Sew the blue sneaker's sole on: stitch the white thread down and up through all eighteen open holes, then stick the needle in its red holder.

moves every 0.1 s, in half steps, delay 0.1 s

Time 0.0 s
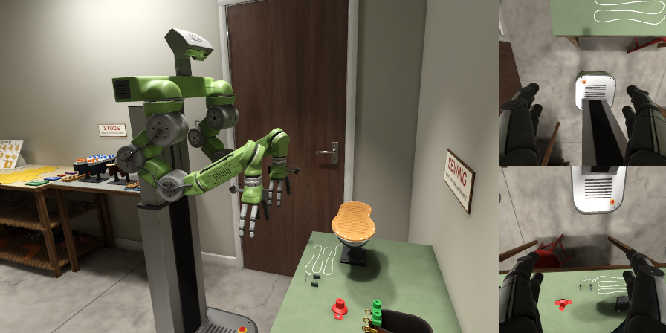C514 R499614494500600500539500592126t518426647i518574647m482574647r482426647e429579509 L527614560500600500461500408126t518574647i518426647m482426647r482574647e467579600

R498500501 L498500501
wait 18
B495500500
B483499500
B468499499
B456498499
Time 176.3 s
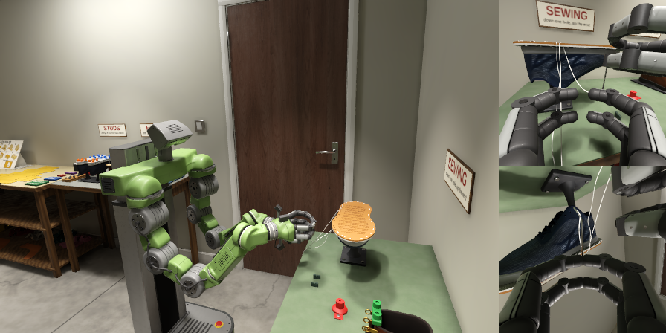C514 R551617502594500535465490593000t518495631i518507631m482506631r482495631e443670501 L547635511582500443443500418012t518514631i518486631m482486630r482514631e452676595

R502496508489498496500 L496500473
R497498503497498499500 L498498490
hold
L498498501
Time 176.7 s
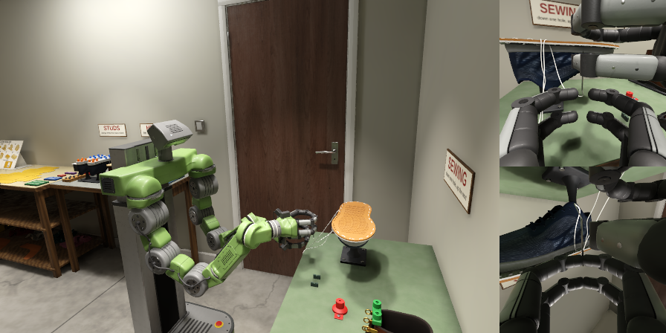C514 R552616503593500538462500593000t518495631i518507631m482506631r482495631e444670501 L546636506582500443443500418012t518514631i518486631m482486630r482514631e453676592

hold
hold
hold
L502498504
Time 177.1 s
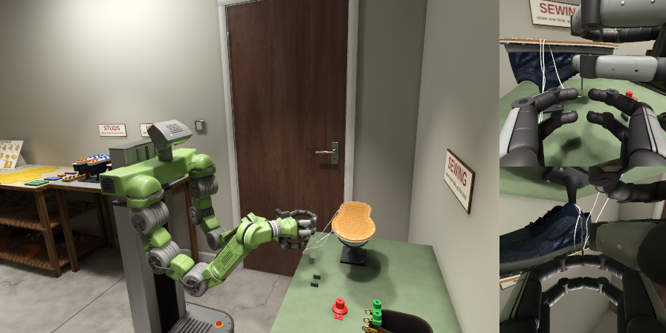C514 R552616503593500538462500593000t518495631i518507631m482506631r482495631e444670501 L546636506582500443443500418012t518514631i518486631m482486630r482514631e453676592

R499498503 L502500504
hold
hold
hold
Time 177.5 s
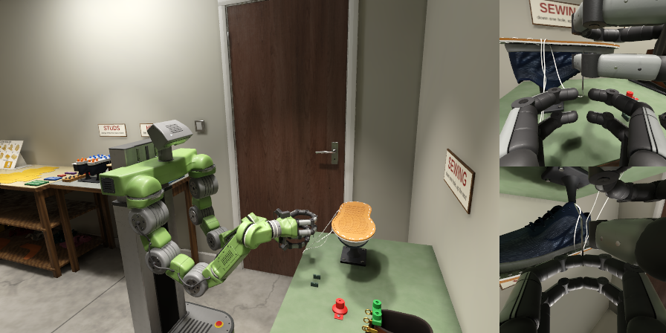C514 R552616503593500538462500593000t518495631i518507631m482506631r482495631e444670501 L547636506582500443443500418012t518514631i518486631m482486630r482514631e453676593

hold
L505498497
L514500492502500499500
L520500486
L524500485
L521500488
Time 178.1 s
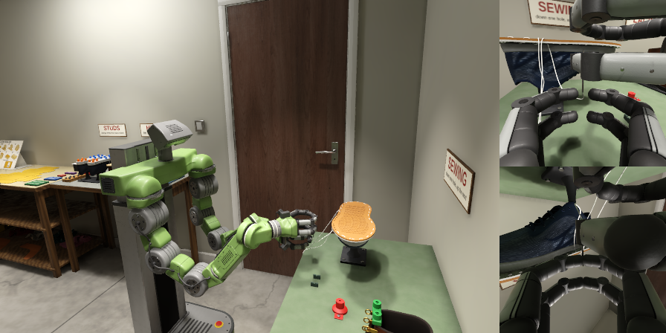C514 R552616503593500538462500593000t518495631i518507631m482506631r482495631e444670501 L550636504582500443443501418012t518514631i518486631m482486630r482514631e456675590

L512500492
L504498498
hold
L498498501
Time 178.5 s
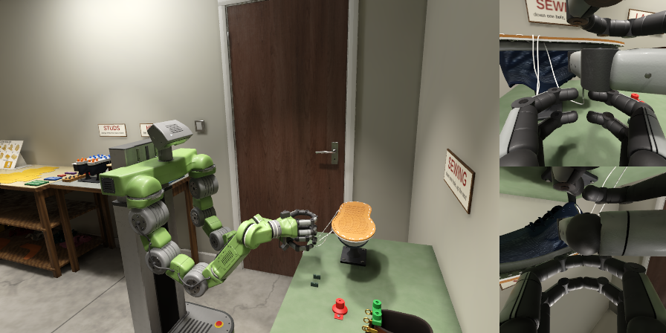C514 R552616503593500538462500593000t518495631i518507631m482506631r482495631e444670501 L553636502582501443443501418012t518514631i518486631m482486630r482514631e457674589

Lt500497500i500503500m500503500r500497500
Lt500495500i500505500m500505500r500495500
Lt500495500i500505500r500495500
Lt500496500i500505500m500505500r500495500
Lt500496500i500505500m500505500r500495500
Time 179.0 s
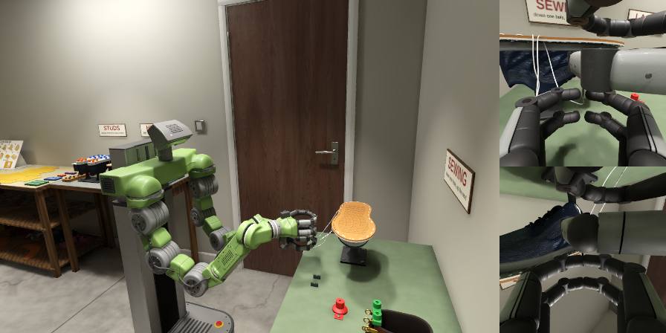C514 R552616503593500538462500593000t518495631i518507631m482506631r482495631e444670501 L553636502582501443443501418002t518509631i518491631m482490630r482509631e457674588

Lt500496500i500505500m500505500r500495500
Lt500500499i500502499m500501499r500499499
Lt500499498i500504496m500503497r500497497
Lt500498497i500505495m500504496r500496496
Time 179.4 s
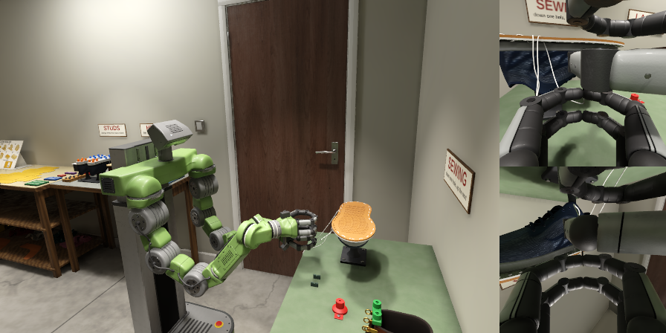C514 R552616503593500538462500593000t518495631i518507631m482506631r482495631e444670501 L553636502582500443443501418000t518508630i518494631m482493630r482506630e457674588

Lt500497498i500505497m500505497r500495497
L497498503
L495498504
Rt500503498i500495497m500495497r500505497
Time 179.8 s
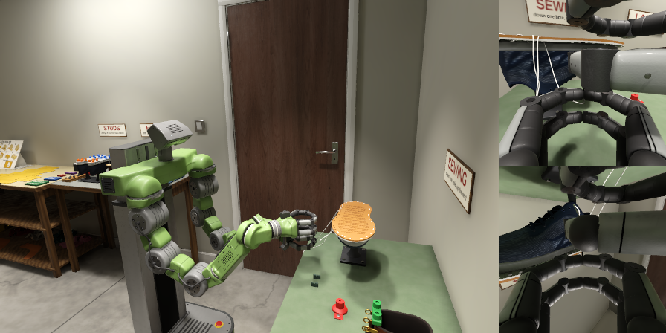C514 R552616503593500538462500593000t518495631i518507631m482506631r482495631e444670501 L553636503582500443443501418000t518507630i518494630m482494629r482506630e457674589

Rt500501499i500498499m500498499r500502499
Rt500499500i500501500m500501500r500499500
Rt500498500i500502500m500501500r500499500
Rt500497500i500503500m500502500r500498500
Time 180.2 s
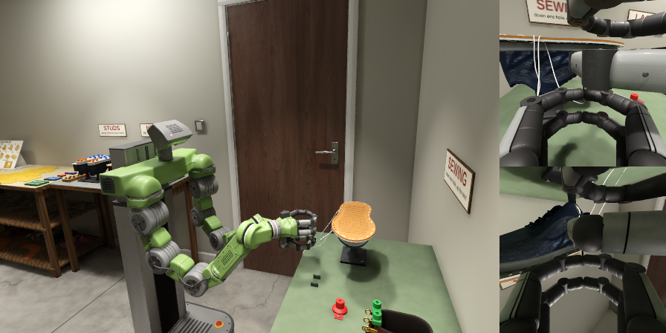C514 R552616503593500538462500593000t518494631i518507631m482507632r482493632e444670501 L552636503582500443443501418000t518507630i518494630m482494629r482506630e457674589

Rt500497500i500503500m500502499r500498499
Rt500494500i500506500m500506499r500494499
Rr500493500
Rt500496500r500495500
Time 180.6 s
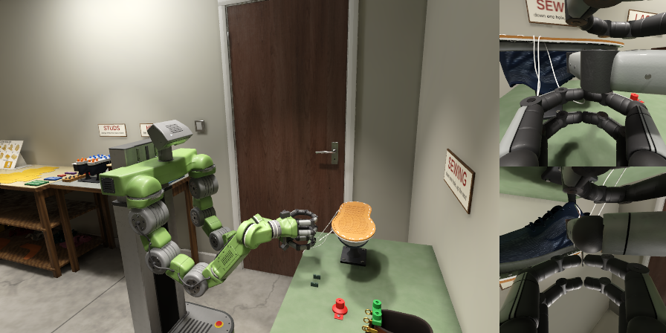C514 R552616503593500538462500593007t518489631i518512631m482511631r482489631e444670501 L552636503582500443443501418000t518507630i518494630m482494629r482506630e457674589

hold
hold
R491496500
R487492495 L504498500
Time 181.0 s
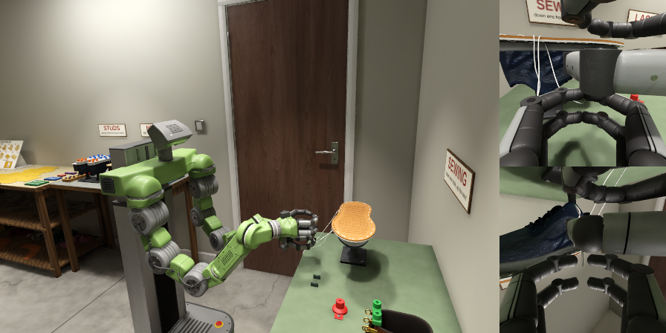C514 R552616503593500538462500593012t518486631i518514631m482514631r482486631e443670501 L553636503582501443443501418000t518507630i518494630m482494629r482506630e457674589

R498476490 L520496495
R517460490 L539496489
R547448496 L561498485
R570448503 L575498486498500501500
